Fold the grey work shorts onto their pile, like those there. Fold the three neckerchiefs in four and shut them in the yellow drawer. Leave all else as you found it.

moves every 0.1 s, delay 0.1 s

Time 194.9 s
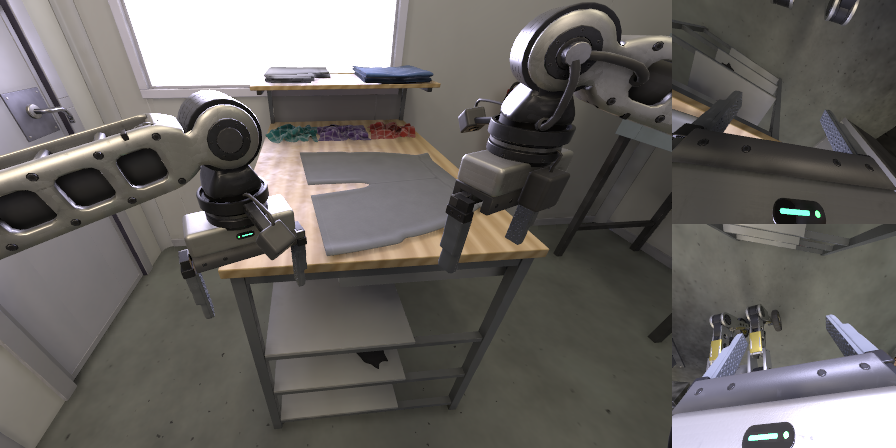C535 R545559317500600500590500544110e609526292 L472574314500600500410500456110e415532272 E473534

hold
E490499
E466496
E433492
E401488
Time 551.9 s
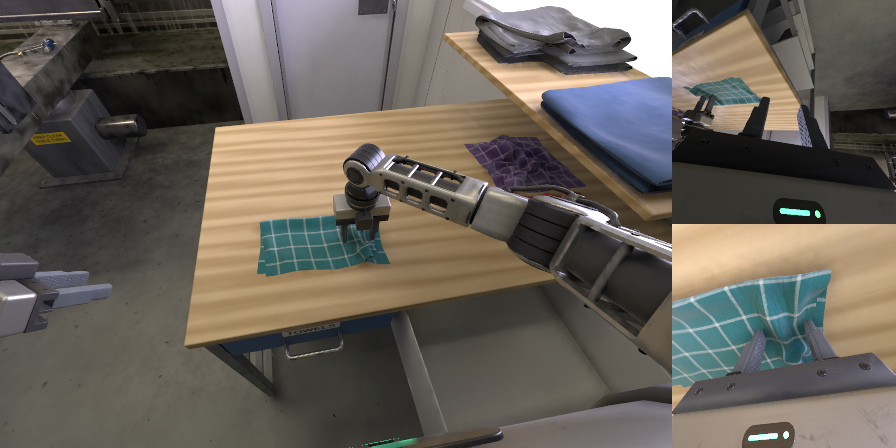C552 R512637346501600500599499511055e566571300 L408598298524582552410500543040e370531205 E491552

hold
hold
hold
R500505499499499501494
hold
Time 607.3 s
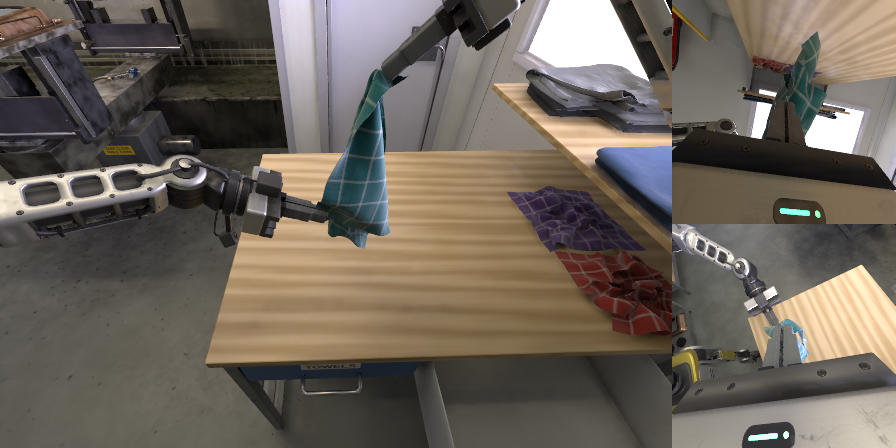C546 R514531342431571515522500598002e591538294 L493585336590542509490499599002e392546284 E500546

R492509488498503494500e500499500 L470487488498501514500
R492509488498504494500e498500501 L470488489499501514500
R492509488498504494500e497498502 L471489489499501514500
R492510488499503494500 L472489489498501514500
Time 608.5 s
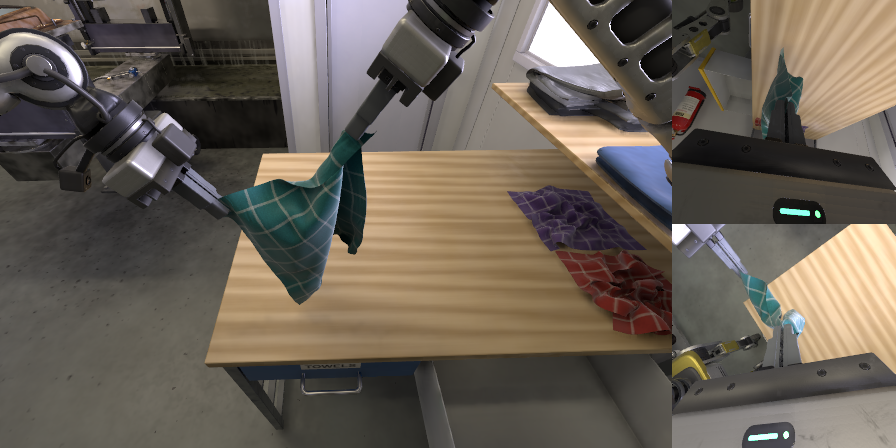C546 R503543328452586518536500593002e587536297 L457570323550587504493499600002e379519270 E500546

R491512489498502495500 L477491492499502514500
R491512489498502495500 L477490492499501514500
R490513489498503496500 L478491492499501514500
R490513489498503496500 L478491492499501514500
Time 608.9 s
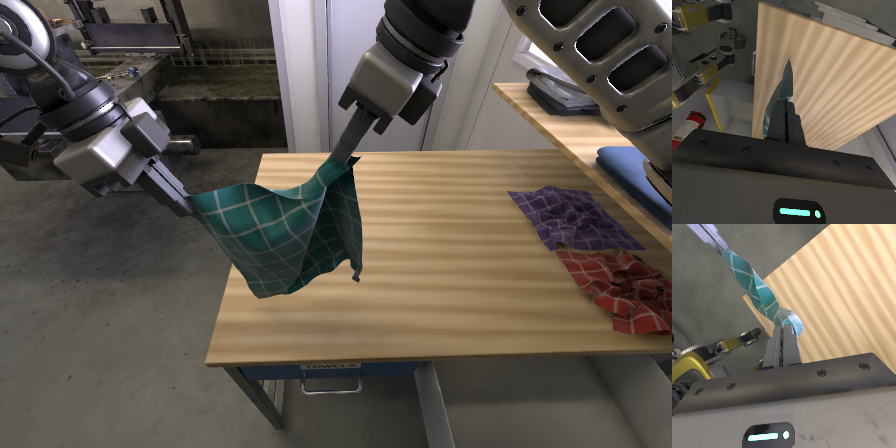C546 R499548323459590517539500592002e583535299 L447566319531595502495499600002e379515267 E500546

R491514489498502495500 L479492493499501514500
R491513490498502495500 L480492493499501514500e503487499
R491512491499503496500 L482493494499501513500e503489500
R492511492499502497500 L485494495499501511500e502492500
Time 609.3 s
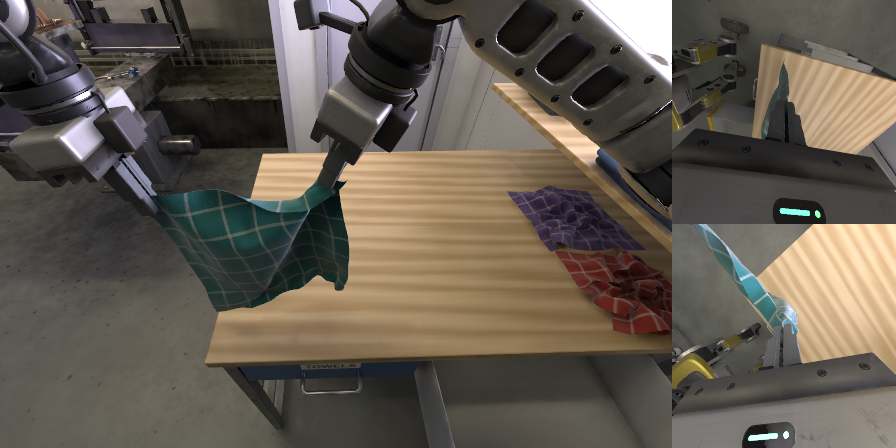C546 R495554318466593516543500590002e578536300 L438562316511599501497499600002e379511266 E500546

R494509493499501498500 L489496496499501508500
R496506495499501498500 L493497497499500506500
L496498499500500503500
hold
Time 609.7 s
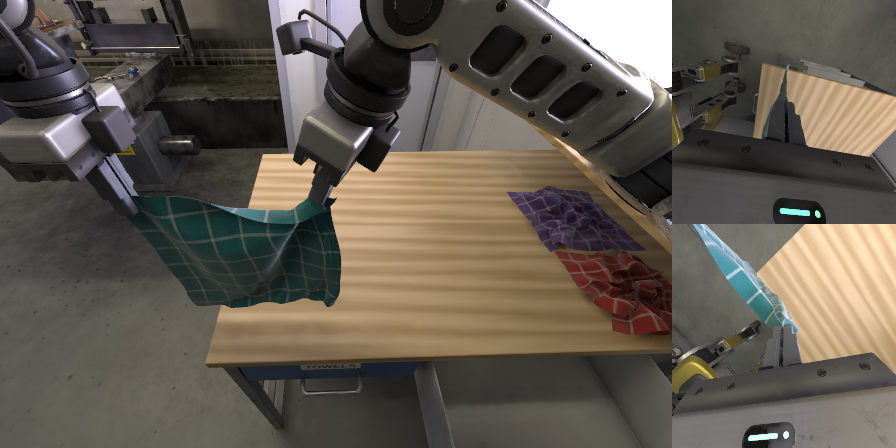C546 R493558316469594516545500589002e575537301 L434561315500600500498500600002e380509267 E500546

L500500500
hold
hold
hold
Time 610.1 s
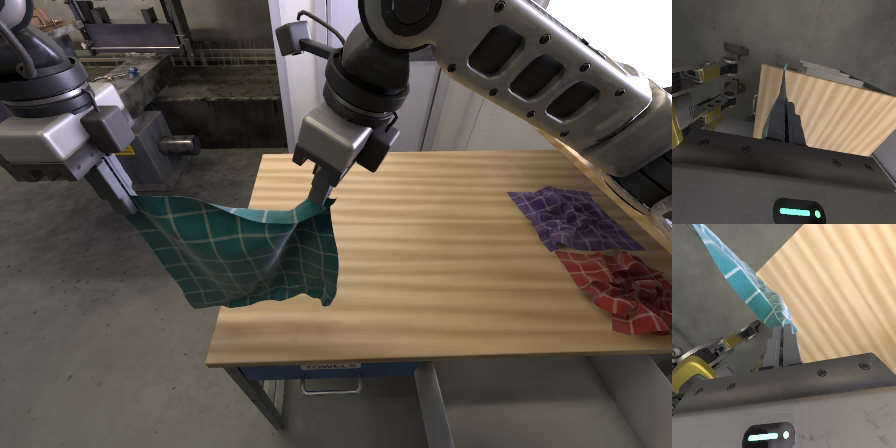C546 R493558316469594516545500589002e575536301 L434561315500600500498500600002e380509266 E500546

hold
hold
hold
hold
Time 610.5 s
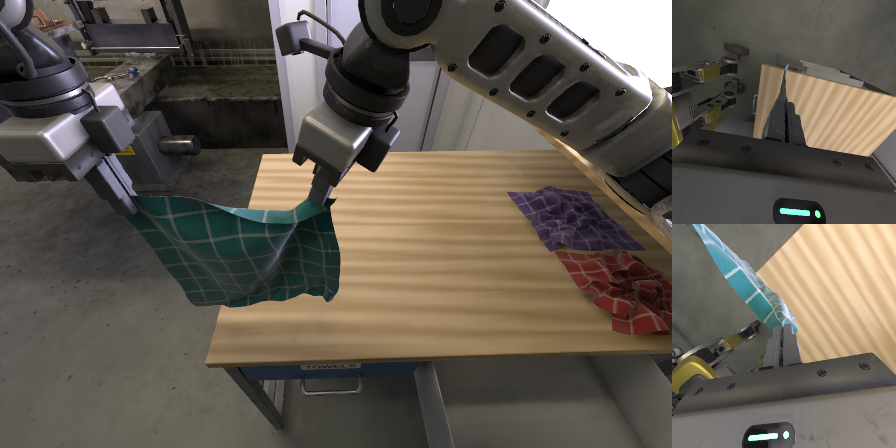C546 R493558316469594516545500589002e575536301 L434561315500600500498500600002e380509266 E500546

hold
hold
hold
hold
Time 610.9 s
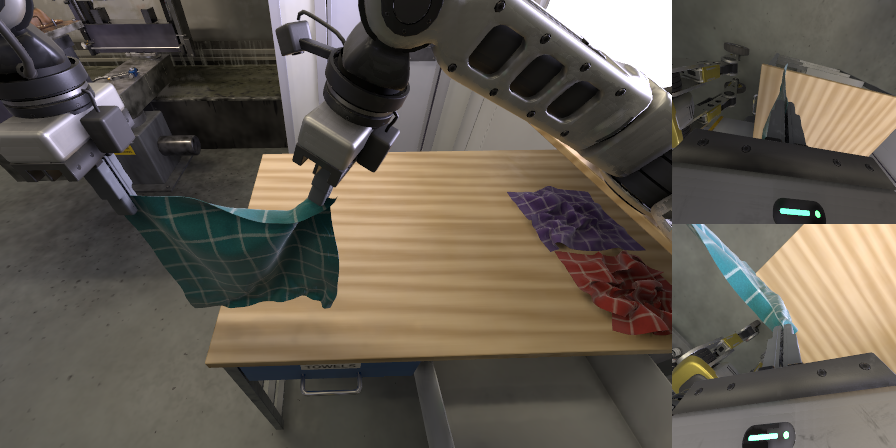C546 R493558316469594516545500589002e575536301 L434561315500600500498500600002e380509266 E500546

hold
hold
hold
hold
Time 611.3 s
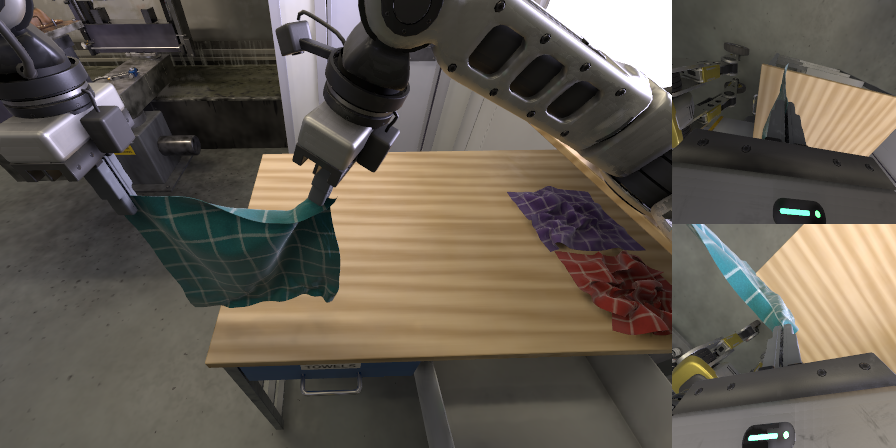C546 R493558316469594516545500589002e575536301 L434561315500600500498500600002e380509266 E500546

hold
hold
hold
hold
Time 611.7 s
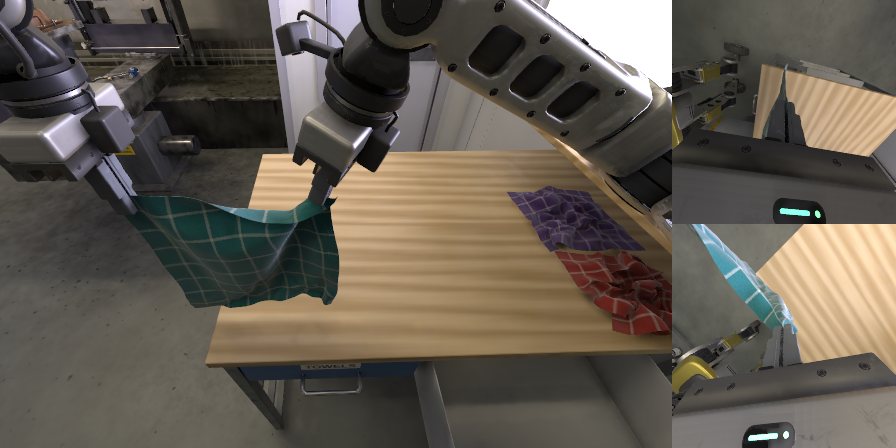C546 R493558316469594516545500589002e575536301 L434561315500600500498500600002e380509266 E500546

hold
hold
hold
hold
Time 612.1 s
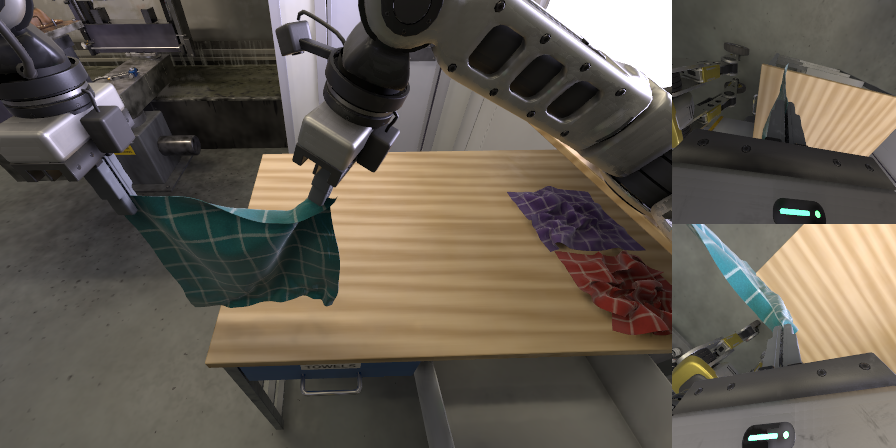C546 R493558316469594516545500589002e575536301 L434561315500600500498500600002e380509266 E500546

hold
hold
hold
hold
R501500496 L500500495
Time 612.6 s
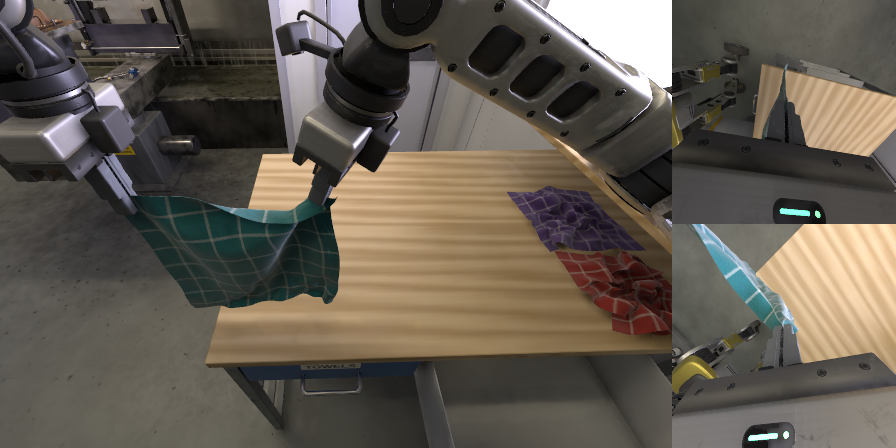C546 R493558316469594516545500589002e575536301 L434561315500600500498500600002e380509266 E500546

R502501490 L500500490
R503501484 L501501484
R504502480 L501502480
R505504477 L500504477
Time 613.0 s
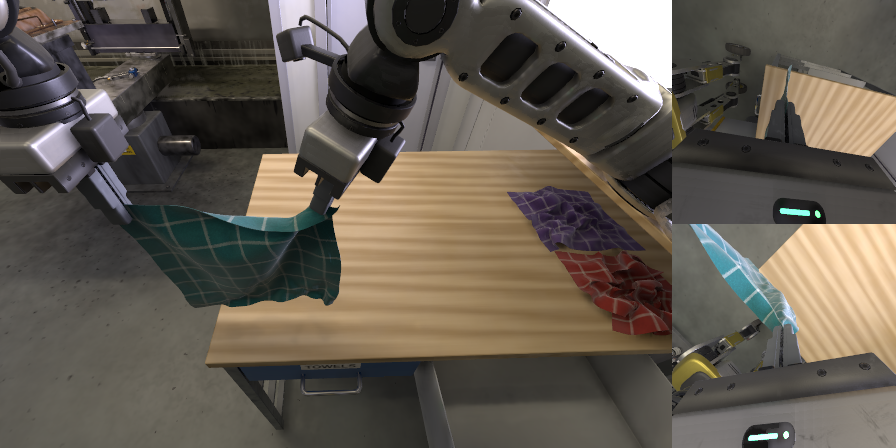C546 R494558311469594516545500589002e576537301 L434561310500600501498499600002e379510264 E500546

R505506475 L500506476
R504508477 L501508477
R503510480 L501509479
R502512483 L501512482
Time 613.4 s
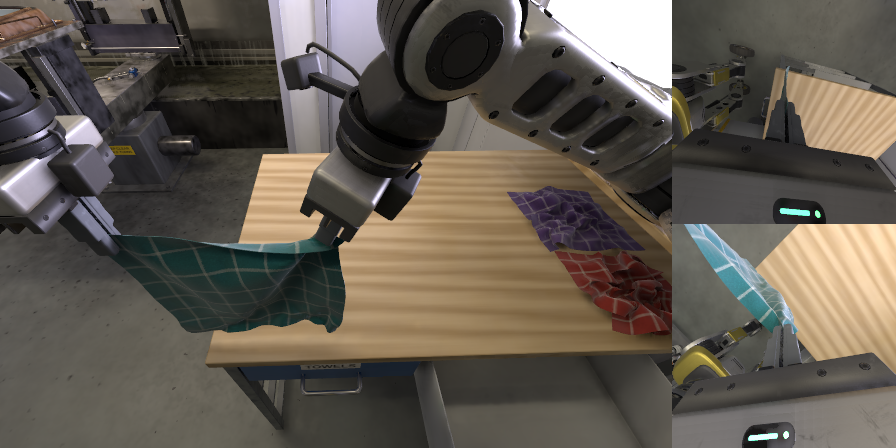C546 R496561301469594516545500589002e578538300 L434564300500600501498499600002e375513259 E500546

R501515484 L500516485
R501520486 L500521487
R501524488 L501524488
R500525492 L501524491
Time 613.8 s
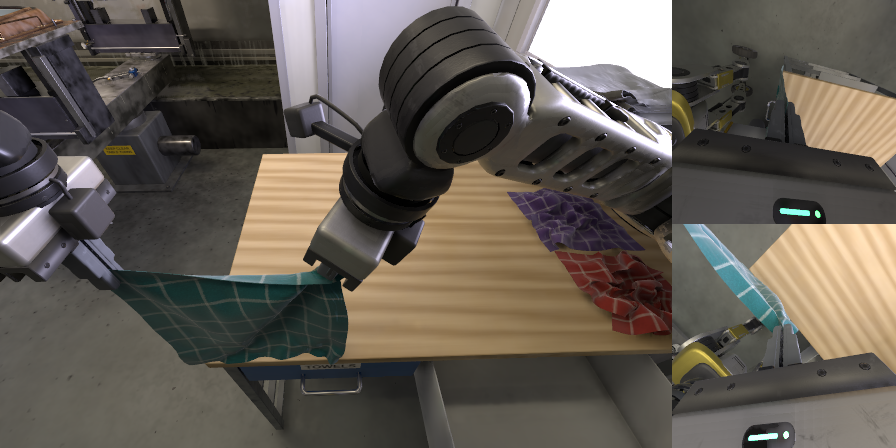C546 R496570294469594516545500589002e579544299 L435573293500600500498500600002e373518255 E500546

R500522496 L500522496
R500519504 L499519504
R500516512 L499515512e504497508
R500513520 L499513520
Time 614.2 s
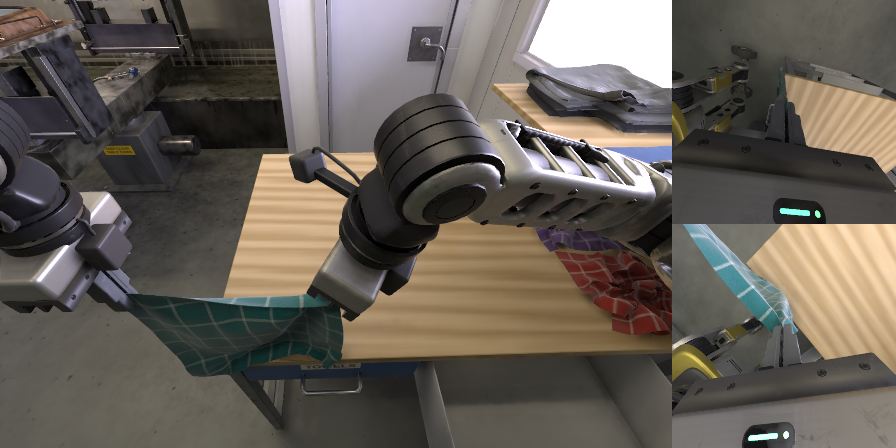C546 R496577294469594516545500589002e580548298 L434581293500600500498500600002e373520256 E500546

R499512525 L500512525
R499511528 L500512527
R499512528 L499511528
R499512526 L499512526
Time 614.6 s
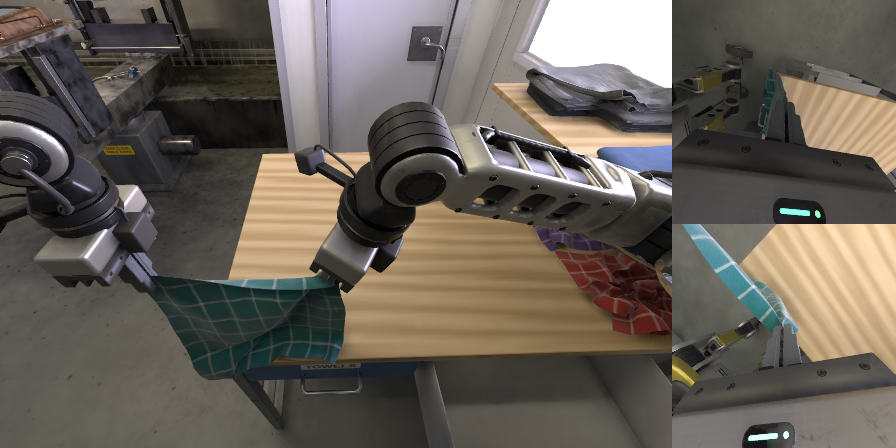C546 R496582305469594515545500589002e582550296 L434586304500600500498500600002e376518262 E500546

R499513524 L499512524
R500513522 L499513523
R500513521 L499513522
R500513521 L499513521
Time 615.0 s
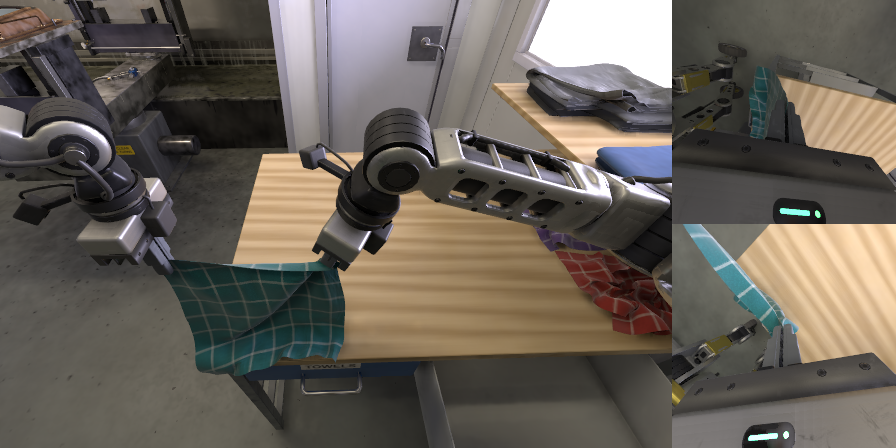C546 R496588315469594515545500589002e582552296 L434591314500600500498500600002e379518269 E500546

R499513522 L499513521
R499513522 L500513521
R499513521 L500513522e511500515
R499513521 L499513522
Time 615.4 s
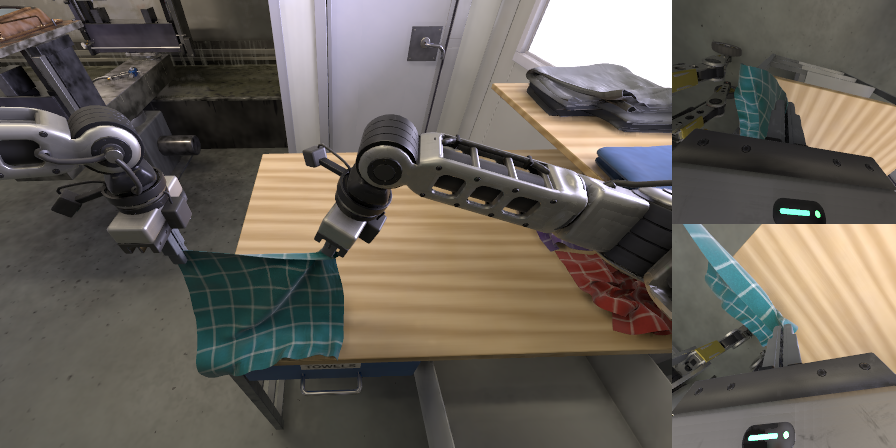C546 R495595325470594515545500589002e580555296 L434598324500600500498500600002e384520277 E500546

R499513522 L499513521
R499513522 L499514521
R499513521 L499513522
R500513522 L499513522
